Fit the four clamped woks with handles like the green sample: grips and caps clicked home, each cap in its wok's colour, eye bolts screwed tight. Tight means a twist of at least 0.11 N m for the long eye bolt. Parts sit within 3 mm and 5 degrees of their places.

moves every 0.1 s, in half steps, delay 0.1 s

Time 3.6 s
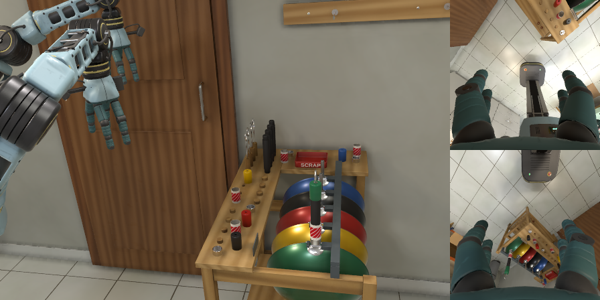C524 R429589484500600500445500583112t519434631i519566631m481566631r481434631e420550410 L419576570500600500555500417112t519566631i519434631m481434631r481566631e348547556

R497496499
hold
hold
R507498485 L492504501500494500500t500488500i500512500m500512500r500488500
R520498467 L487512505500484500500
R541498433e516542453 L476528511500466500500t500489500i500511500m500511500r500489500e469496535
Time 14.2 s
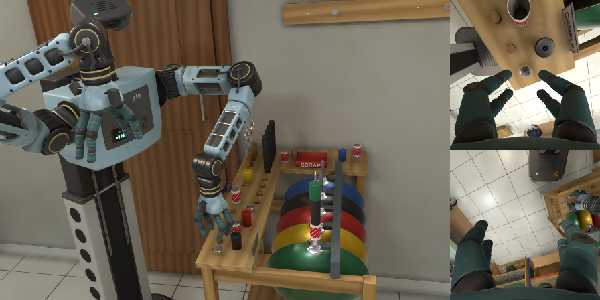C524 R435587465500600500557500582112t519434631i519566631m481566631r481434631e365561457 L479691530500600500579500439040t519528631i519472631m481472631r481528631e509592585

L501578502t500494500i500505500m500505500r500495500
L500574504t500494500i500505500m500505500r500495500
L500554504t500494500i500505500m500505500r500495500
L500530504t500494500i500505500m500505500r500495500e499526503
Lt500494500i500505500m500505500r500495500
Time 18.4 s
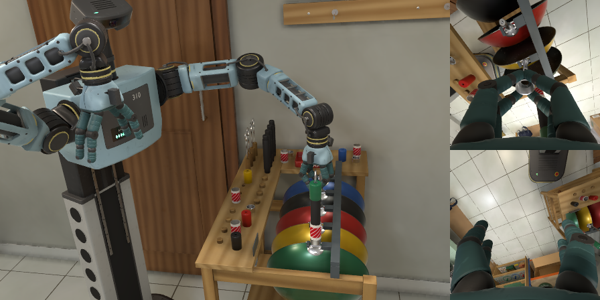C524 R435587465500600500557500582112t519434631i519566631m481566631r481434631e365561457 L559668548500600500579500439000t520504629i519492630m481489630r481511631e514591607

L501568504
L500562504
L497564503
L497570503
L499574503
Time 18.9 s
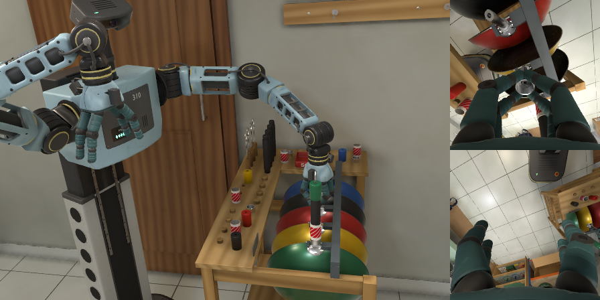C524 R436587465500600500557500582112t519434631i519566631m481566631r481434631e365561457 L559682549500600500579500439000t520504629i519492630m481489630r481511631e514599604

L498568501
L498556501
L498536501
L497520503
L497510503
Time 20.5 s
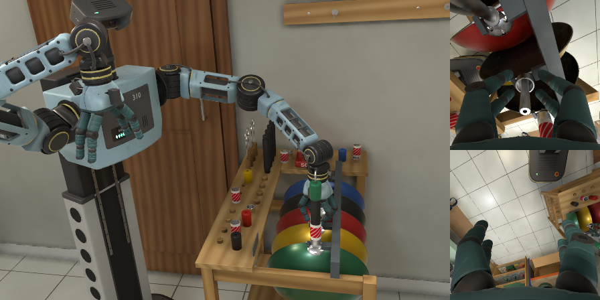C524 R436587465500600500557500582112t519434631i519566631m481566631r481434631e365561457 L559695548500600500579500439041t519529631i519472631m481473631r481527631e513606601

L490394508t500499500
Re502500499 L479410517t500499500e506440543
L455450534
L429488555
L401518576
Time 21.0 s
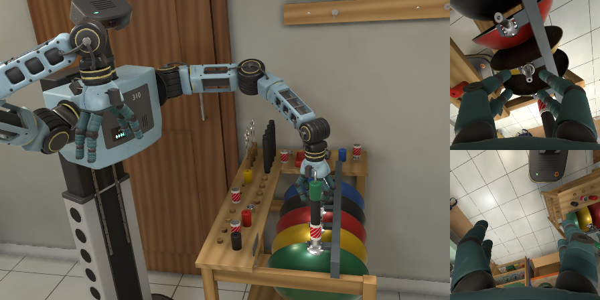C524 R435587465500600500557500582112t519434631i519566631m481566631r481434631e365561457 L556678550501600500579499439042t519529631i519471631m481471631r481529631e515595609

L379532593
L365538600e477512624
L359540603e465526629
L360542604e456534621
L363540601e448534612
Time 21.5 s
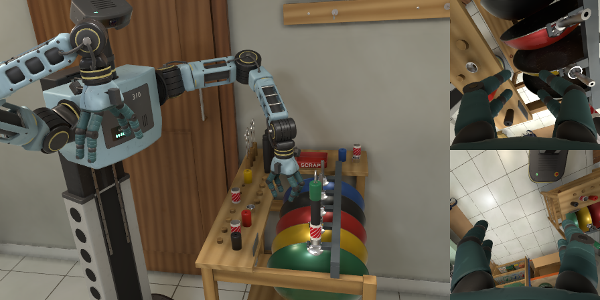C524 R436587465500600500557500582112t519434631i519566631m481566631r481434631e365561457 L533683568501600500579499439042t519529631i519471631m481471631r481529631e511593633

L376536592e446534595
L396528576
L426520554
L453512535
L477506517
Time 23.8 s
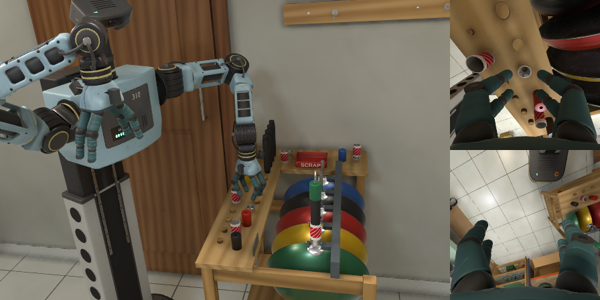C524 R436587465500600500557500582112t519434631i519566631m481566631r481434631e365561457 L507693587500600500579500439035t519525631i519474631m481474631r481526631e500600654

L496572501t500495500i500505500m500505500r500495500
L496554501t500495500i500505500m500505500r500495500
Lt500495500i500505500m500505500r500495500
L498512501t500495500i500505500m500505500r500495500
Lt500495500i500505500m500505500r500495500
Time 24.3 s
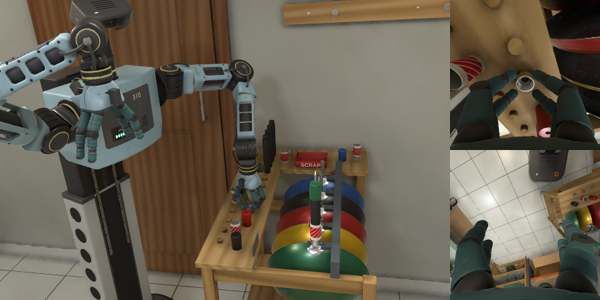C524 R436587465500600500557500582112t519434631i519566631m481566631r481434631e365561457 L507706587500600500579500439021t519518631i519481631m481481631r481519631e503605649

Lt500495500i500505500m500505500r500495500
Lt500495500i500505500m500505500r500495500
Lt500495500i500505500m500505500r500495500
Lt500500499i500503500m500499500r500495500
L498496501t500497499i500504499m500504499r500497499
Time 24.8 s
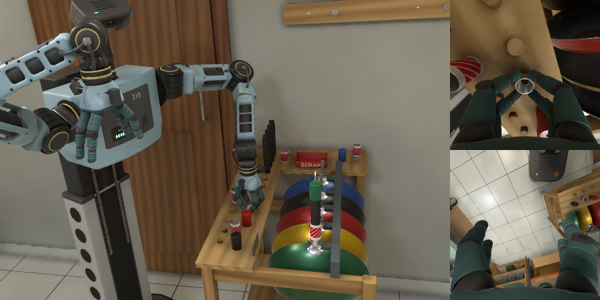C524 R436587465500600500557500582112t519434631i519566631m481566631r481434631e365561457 L507706587500600500579500439008t519511631i519487631m481487631r481513631e503605649

L498486501t500493497i500510496m500510496r500492496
L501472502t500490496i500515493m500517493r500486494
L510450498t500490496i500516492m500517492r500485493
L524434495m500515493
L551428487r500486493
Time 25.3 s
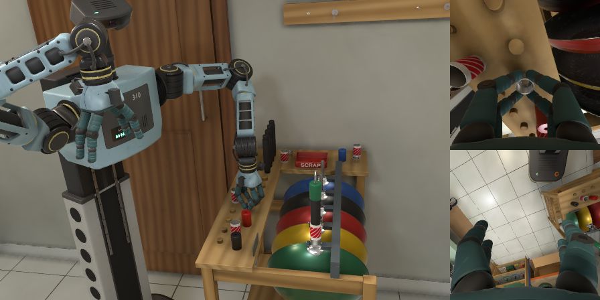C524 R436587465500600500557500582112t519434631i519566631m481566631r481434631e365561457 L507702587500600500579500439000t520507630i519491630m481490630r481510630e502604650

L578430481
L610428473
L631422468
L642418463e534472449
L646416462e535472440
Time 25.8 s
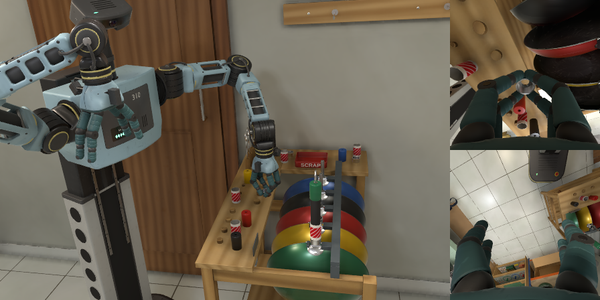C524 R436587465500600500557500582112t519434631i519566631m481566631r481434631e365561457 L524688583500600500579500439000t520506630i519491630m481491630r481510630e503600650

L646414462
L640416464
L625424468
L603438474
L572458481
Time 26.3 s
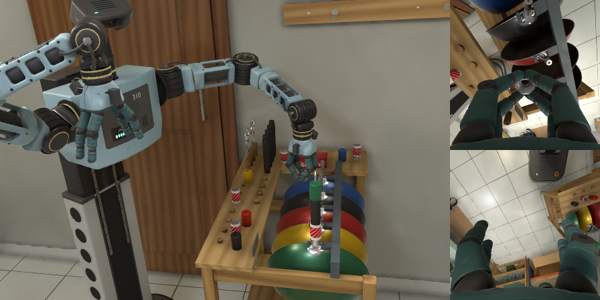C524 R436587465500600500557500582112t519434631i519566631m481566631r481434631e365561457 L554671576499600500579501439000t520506630i519491630m481491630r481510630e510595636

L543474490
L520488497
hold
hold
hold
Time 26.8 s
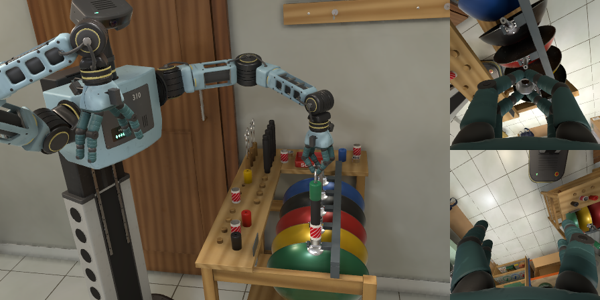C524 R436587465500600500557500582112t519434631i519566631m481566631r481434631e365561457 L564665573500600500579500439000t520506630i519491630m481491630r481510630e513595628

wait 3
L499506503
L499516503
L500542504
L502566506
L502574506
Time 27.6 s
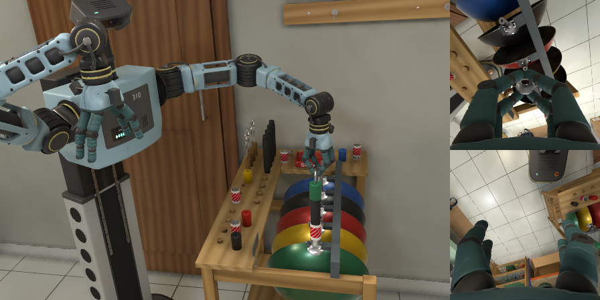C524 R436587465500600500557500582112t519434631i519566631m481566631r481434631e365561457 L564668573500600500579500439000t520506630i519491630m481491630r481510630e513596628

L501570504
L499564503
L498564501
L496570501
L496574501
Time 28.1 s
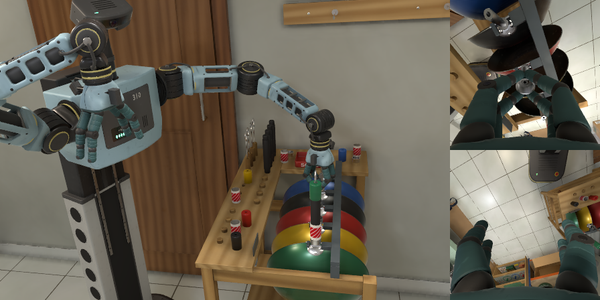C524 R436587465500600500557500582112t519434631i519566631m481566631r481434631e365561457 L565682574500600500579500439000t520506630i519491630m481491630r481510630e513602625

L498568501
L498554501
L498536501
L499520503
hold
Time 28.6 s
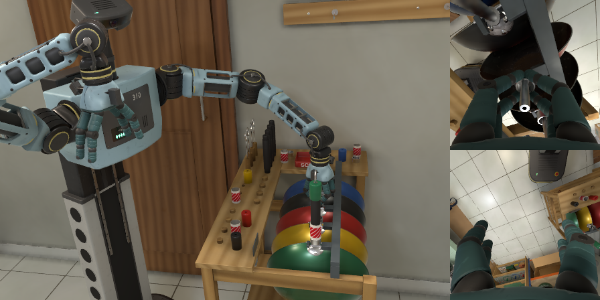C524 R436587465500600500557500582112t519434631i519566631m481566631r481434631e365561457 L565695574500600500579500439000t520506630i519491630m481491630r481510630e513608621

hold
L498500501
hold
hold
L498498501t499496498i500510495m500510495r500489495
Lt499506500i500498499m500499499r500501499
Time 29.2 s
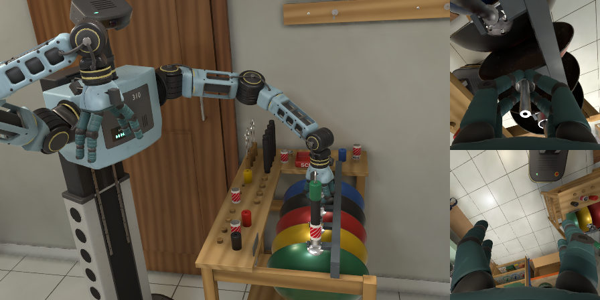C524 R436587465500600500557500582112t519434631i519566631m481566631r481434631e365561457 L565696574500600500579500439000t520506629i519491630m481491630r481510630e513608620

Lt499518502i500485501m500485501r500514501
L498496501t499521502i500480502m500481502r500518501
L498486501t499518501i500480501m500481501r500518501
L498468501t499508500i500490500m500490500r500510500
L498432501m500496500r500503500e504466516
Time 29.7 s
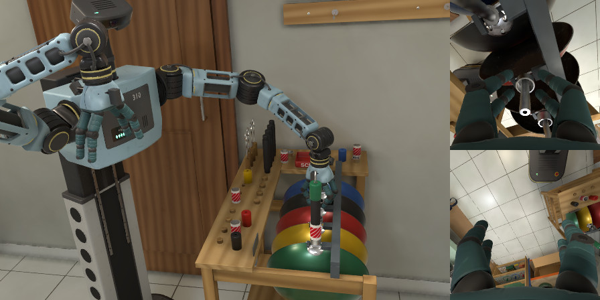C524 R436587465500600500557500582112t519434631i519566631m481566631r481434631e365561457 L565695574500600500579500439041t519529631i519472631m481472631r481528631e513608621

L497402503e502452527
L493392511i500501500e500446534
L486402525e492456548
L475428552501498502500m500501500e484466566
L461452583501496502500
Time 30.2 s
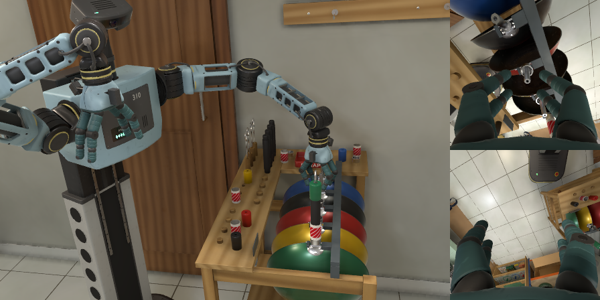C524 R436587465500600500557500582112t519434631i519566631m481566631r481434631e365561457 L564677576501600500579499439042t518530631i519471631m481470631r481529631e513599627

L448464616
L437468639500496500500
L430466653501496502500
L427466658501494502500
L425466659
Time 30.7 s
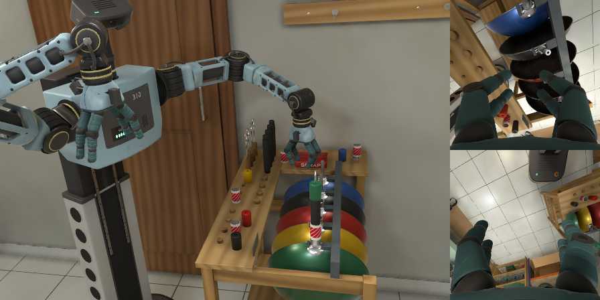C524 R436587465500600500557500582112t519434631i519566631m481566631r481434631e365561457 L553670601501600500581499441042t518530631i519471631m481471631r481529631e502596651

L427466658501496502500
L425466659501496502500e369522590
L426466661501496502500e366528574
L426466661501494502500
L428468655
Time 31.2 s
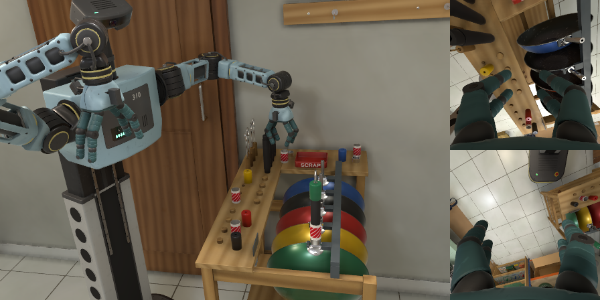C524 R436587465500600500557500582112t519434631i519566631m481566631r481434631e365561457 L539662633501600499582499443042t518530631i519471631m481471631r481529631e477599673

L435470640503496501500
L443474620503496503500e415506517
L458480587e442504509
L474488555e465504505
L485494529
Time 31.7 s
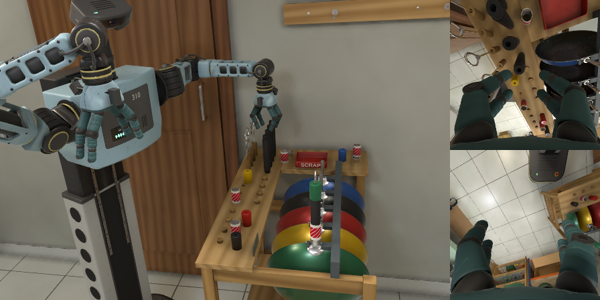C524 R436587465500600500557500582112t519434631i519566631m481566631r481434631e365561457 L527657658500600499584499446042t518530631i519471631m481471631r481529631e455602680

hold
hold
hold
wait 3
L497514499t500495500i500505500m500505500r500495500
L497530499
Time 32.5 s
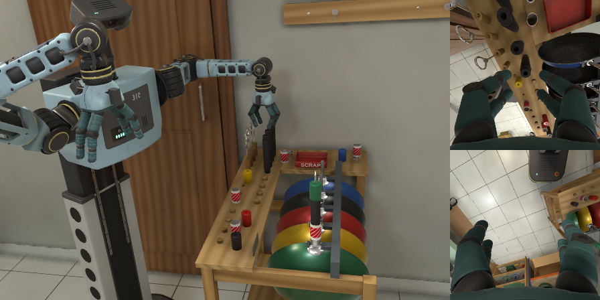C524 R436587465500600500557500582112t519434631i519566631m481566631r481434631e365561457 L526657660500600500584500446042t518530631i519471631m481471631r481529631e453603680

L497552499t500495500i500505500m500505500r500495500
L498570501t500494500i500505500m500505500r500495500e502506499
L498588501t500495500i500504500m500505500r500495500e504510499
L498600501499500498500t500495500i500504500m500505500r500495500e514510497
L497600499t500494500i500504500m500505500r500495500e514510497
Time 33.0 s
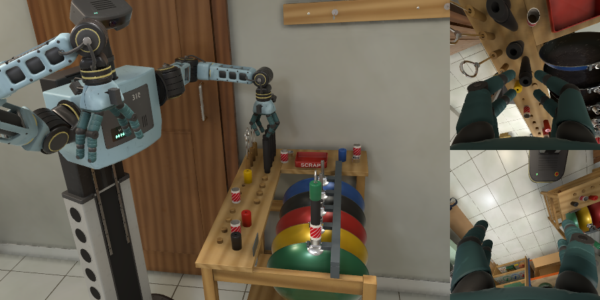C524 R436587465500600500557500582112t519434631i519566631m481566631r481434631e365561457 L526668660499600500584501446027t518521631i519478631m481478631r481522631e453603680

L496592500t500495500i500504500m500505500r500495500
L496568501t500494500i500504500m500505500r500495500
L496546501t500494500i500504500m500505500r500495500
Lt500494500i500504500m500505500r500495500
Lt500494500i500504500m500505500r500495500
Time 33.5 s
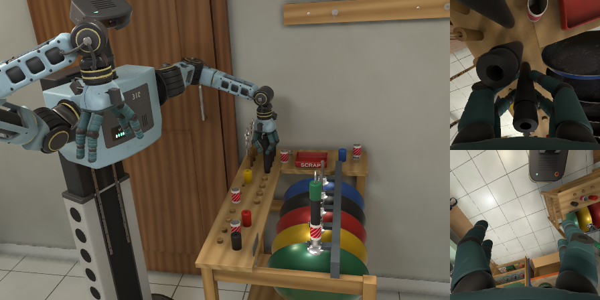C524 R436587465500600500557500582112t519434631i519566631m481566631r481434631e365561457 L526685660500600500584500446013t518513631i519484631m481485631r481515631e457604679

Lt500494500i500504500m500505500r500495500
Lt500497500i500504500m500505500r500495500
Lt500501500i500504501m500500499r500495500
Li500504500m500499499r500500499
Li500505500r500500499
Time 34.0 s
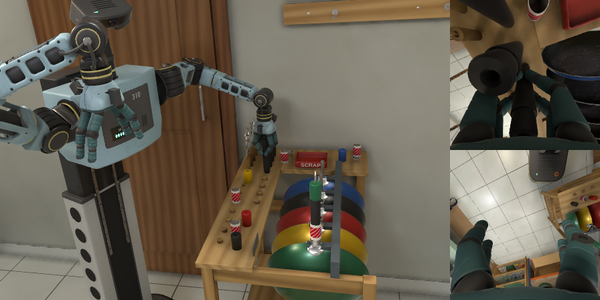C524 R436587465500600500557500582112t519434631i519566631m481566631r481434631e365561457 L526686660500600500584500446002t518507632i519489631m481490632r481509632e457604679

L497496499t500498499i500502499m500502499r500497499
L497482499t500493497i500506497m500508497r500490496
L497462499t500490496i500510495m500512495r500486494
L500430496i500511495e482500503
L503406490
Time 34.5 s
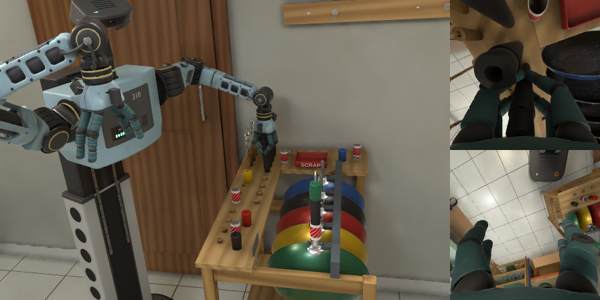C524 R436587465500600500557500582112t519434631i519566631m481566631r481434631e365561457 L526684660500600500584500446000t519505630i519492631m481491630r481506630e456604679

L509414469t500493497i500512494m500511495r500489495
L521438443t500492496i500514493m500513494r500487494
L535460406t500491495i500515492m500514493r500486493
L548468377e592494478
L556470355i500515493e613492466
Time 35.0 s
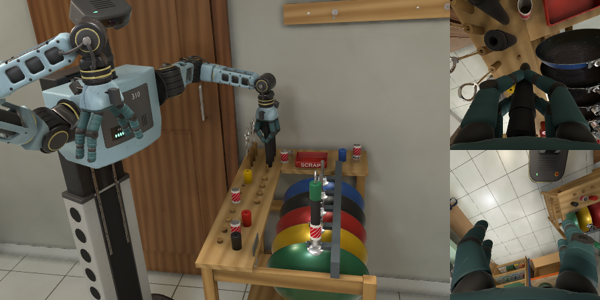C524 R435587465500600500557500582112t519434631i519566631m481566631r481434631e365561457 L529670652500600500584500446000t519505630i519493630m481492630r481504630e459603679

L561468344
L560468343
L559468341
L559468341
L561468338
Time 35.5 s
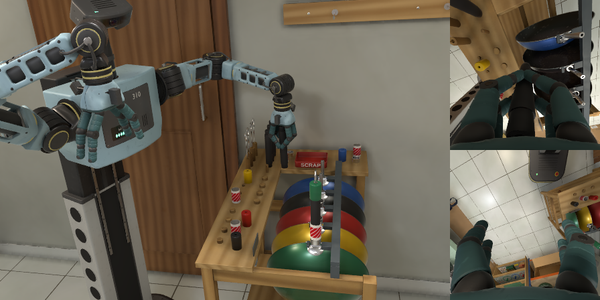C524 R436587465500600500557500582112t519434631i519566631m481566631r481434631e365561457 L542664622500600501584501446000t519504630i519493630m481492630r481504630e483599670

L561468338
L559470341
L552472356
L544476379
L531482413
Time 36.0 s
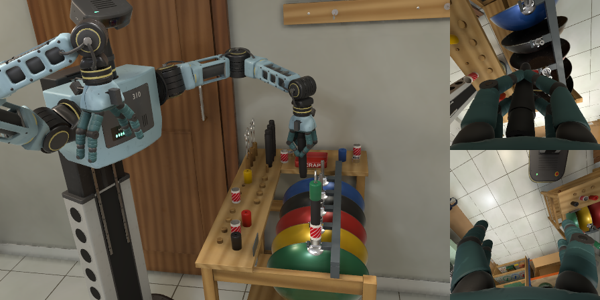C524 R436587465500600500557500582112t519434631i519566631m481566631r481434631e365561457 L555658589499600501584501446000t519504630i519493630m481492630r481504630e505592647

L520488445
L509492473
L503496490
hold
hold
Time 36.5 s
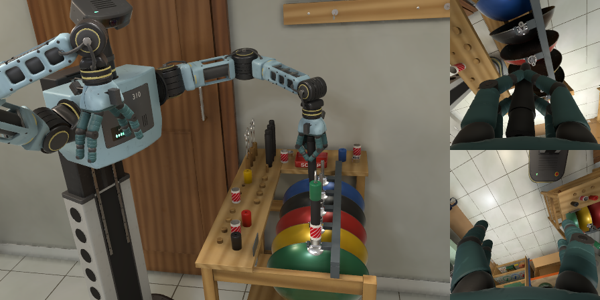C524 R436587465500600500557500583112t519434631i519566631m481566631r481434631e365561457 L559656577500600500584500446000t519504630i519493630m481492630r481504630e510591636

hold
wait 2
L504500499
L509502496
L522506490
L529510485
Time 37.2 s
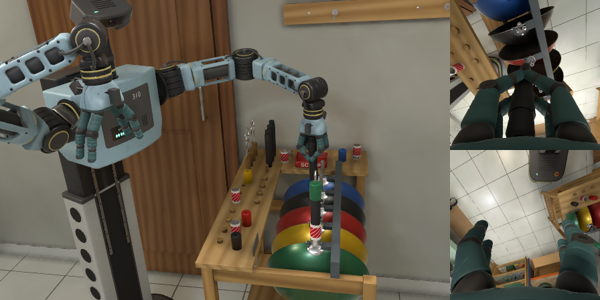C524 R436587465500600500557500582112t519434631i519566631m481566631r481434631e365561457 L560656577500600500584500446000t519504630i519493630m481492630r481504630e511591635

L527512486
L515514490
L505518496
L500526500
L498538501
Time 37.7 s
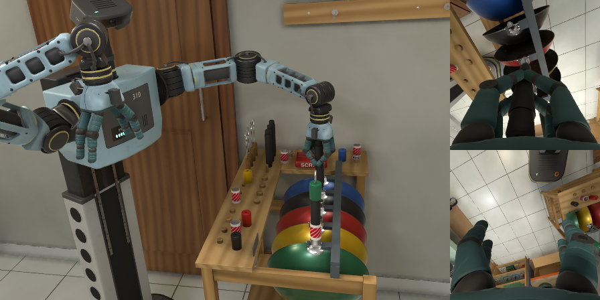C524 R436587465500600500557500582112t519434631i519566631m481566631r481434631e365561457 L565659574500600500584500446000t519504630i519493630m481492630r481504630e512592630

L498552501e503512486
L497562499
L497568497
L495562498m500514494
L497552499
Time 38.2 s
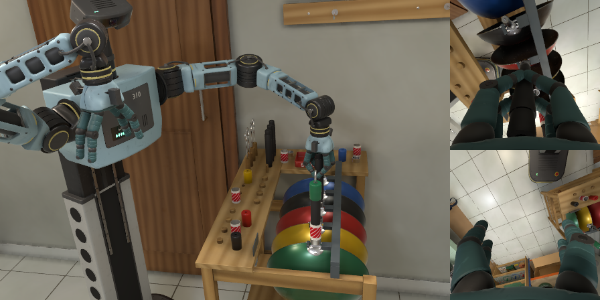C524 R436587465500600500557500582112t519434631i519566631m481566631r481434631e365561457 L565671574500600500584500446000t519504630i519493630m481492630r481504630e513595627

L496542501
L498538501
L496536501
L499540503
L499534503
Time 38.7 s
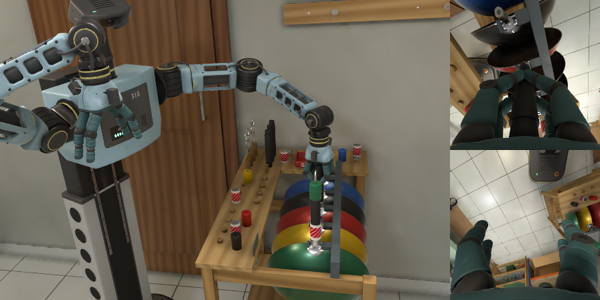C524 R435587465500600500557500582112t519434631i519566631m481566631r481434631e365561457 L564679574500600500584499446000t519504629i519493630m481493630r481504630e513599625

hold
hold
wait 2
L498518501
L498510501
L498500501
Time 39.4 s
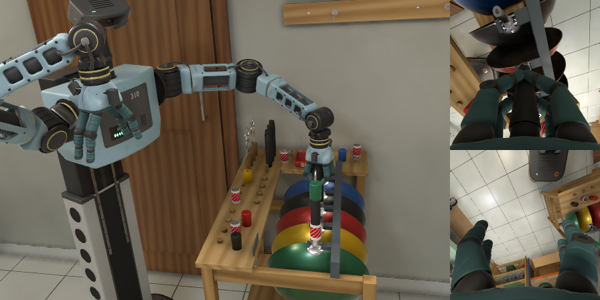C524 R435587465500600500557500582112t519434631i519566631m481566631r481434631e365561457 L565679574500600499584499446000t519504629i519493630m481493630r481504630e513600625

L498494501
L496492501
hold
hold
hold
